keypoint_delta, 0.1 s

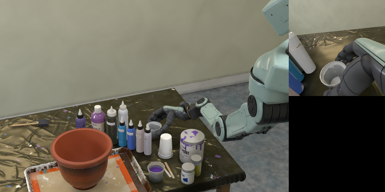R 51 1291 1870, -70 64 -30, -39 0 92, 80, tips 20 7 149, 28 106 150, 5 106 150, -16 106 146. Camera 1344, 0 51 86, 100 0 0

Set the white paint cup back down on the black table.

R511486504506500484492500516t500490500i500510500m500510500r500511500
